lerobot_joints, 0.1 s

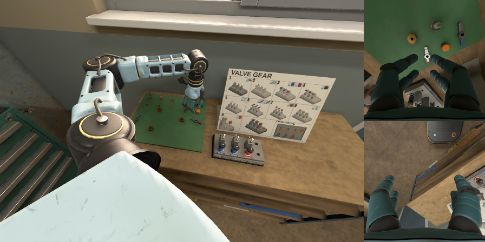R joints -5 135 22 118 -44 80 125, 376 -262 305, 0 0 -100, 0 100 0, 112, tips 19 -66 131, 19 66 131, -19 66 131, -19 -66 131. L joints 73 79 -75 106 -94 89 35, 435 385 116, 0 0 -100, 99 14 0, 24, tips 19 20 131, 19 -20 131, -19 -19 131, -19 20 131. Torso joints 691. Base. Head 51 50. Camera 101 60 566, 40 50 -77, 78 -63 0
{"right_j1.pos": -5.3, "right_j2.pos": 135.0, "right_j3.pos": 22.3, "right_j4.pos": 118.0, "right_j5.pos": -44.0, "right_j6.pos": 80.1, "right_j7.pos": 125.2, "right_grip.pos": 100, "right_thumb_x.pos": 18.6, "right_thumb_y.pos": -65.8, "right_thumb_z.pos": 131.2, "right_index_x.pos": 18.6, "right_index_y.pos": 65.7, "right_index_z.pos": 131.2, "right_middle_x.pos": -18.6, "right_middle_y.pos": 65.7, "right_middle_z.pos": 131.2, "right_ring_x.pos": -18.6, "right_ring_y.pos": -65.7, "right_ring_z.pos": 131.2, "left_j1.pos": 72.8, "left_j2.pos": 78.6, "left_j3.pos": -74.7, "left_j4.pos": 106.2, "left_j5.pos": -93.6, "left_j6.pos": 89.2, "left_j7.pos": 35.0, "left_grip.pos": 21, "left_thumb_x.pos": 18.5, "left_thumb_y.pos": 19.6, "left_thumb_z.pos": 130.6, "left_index_x.pos": 18.6, "left_index_y.pos": -20.1, "left_index_z.pos": 131.3, "left_middle_x.pos": -18.6, "left_middle_y.pos": -19.4, "left_middle_z.pos": 130.9, "left_ring_x.pos": -18.6, "left_ring_y.pos": 19.8, "left_ring_z.pos": 131.1, "t1.pos": 690.8, "forward.pos": 0.0, "left.pos": 0.0, "turn_left.pos": 0.0, "pan.pos": 50.9, "tilt.pos": 50.1}

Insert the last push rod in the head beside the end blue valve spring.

{"right_j1.pos": -5.4, "right_j2.pos": 135.1, "right_j3.pos": 22.3, "right_j4.pos": 118.0, "right_j5.pos": -44.0, "right_j6.pos": 80.1, "right_j7.pos": 125.2, "right_grip.pos": 100, "right_thumb_x.pos": 18.6, "right_thumb_y.pos": -65.8, "right_thumb_z.pos": 131.2, "right_index_x.pos": 18.6, "right_index_y.pos": 65.7, "right_index_z.pos": 131.2, "right_middle_x.pos": -18.6, "right_middle_y.pos": 65.7, "right_middle_z.pos": 131.2, "right_ring_x.pos": -18.6, "right_ring_y.pos": -65.7, "right_ring_z.pos": 131.2, "left_j1.pos": 70.5, "left_j2.pos": 88.2, "left_j3.pos": -74.3, "left_j4.pos": 101.7, "left_j5.pos": -91.3, "left_j6.pos": 86.2, "left_j7.pos": 43.7, "left_grip.pos": 22, "left_thumb_x.pos": 18.5, "left_thumb_y.pos": 19.7, "left_thumb_z.pos": 130.6, "left_index_x.pos": 18.6, "left_index_y.pos": -20.2, "left_index_z.pos": 131.3, "left_middle_x.pos": -18.6, "left_middle_y.pos": -19.0, "left_middle_z.pos": 130.9, "left_ring_x.pos": -18.6, "left_ring_y.pos": 19.1, "left_ring_z.pos": 130.8, "t1.pos": 690.8, "forward.pos": 0.0, "left.pos": 0.0, "turn_left.pos": 0.0, "pan.pos": 50.9, "tilt.pos": 50.1}
